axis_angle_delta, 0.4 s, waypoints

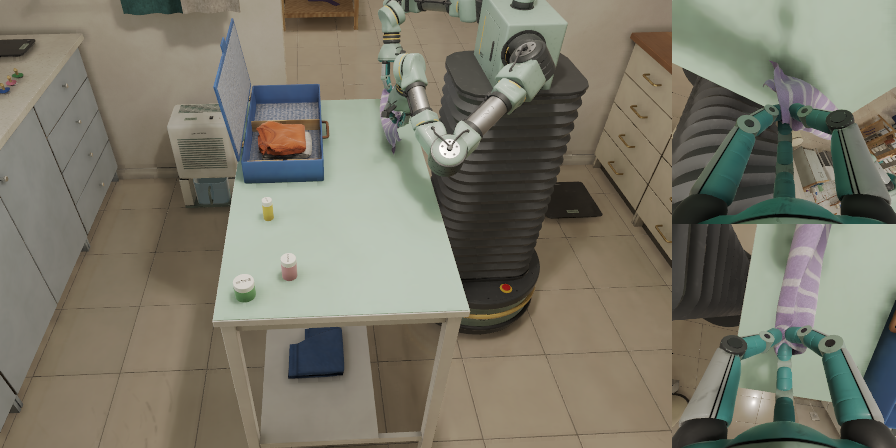R 379 -113 969, -1 38 -93, 96 -24 -11, 5, tips 0 -11 146, 11 4 146, -7 5 147. L 379 106 968, -1 -37 -93, 96 -25 9, 2, tips 0 15 146, 5 0 148, -6 -2 148. Base. Camera 650 1597 1855, -3 -75 -66, -100 5 -1

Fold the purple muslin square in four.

right position: 3.5 -0.2 -1.5; rotation: -0.21 -0.84 0.50 0.9; gripper: 0.0; thumb: 0.0 0.7 -0.3; index: -1.1 -0.4 -0.6; middle: 1.0 -0.7 -0.6
left position: 3.5 -0.2 -1.5; rotation: 0.47 -0.59 0.66 0.6; gripper: 0.2; thumb: 0.0 -0.5 -0.2; index: -1.4 0.5 -0.8; middle: 1.3 0.6 -0.7
base: -0.1 0.0 0.0
